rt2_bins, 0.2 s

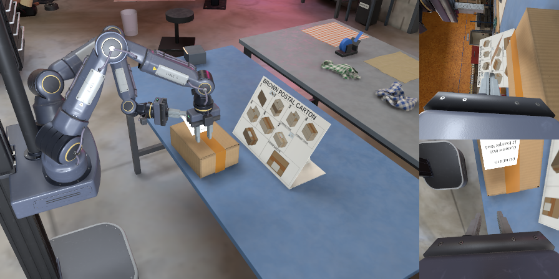R 541 -227 228, 0 0 -100, 100 4 0, 36. L 543 -19 197, 84 -54 -4, -1 6 -100, 0. Base. Camera 92 -1259 1083, 33 72 -61, 91 -41 1

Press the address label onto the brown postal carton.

0 136 140 120 128 128 133 172 127 128 118 128 128 130 245 128 128 128
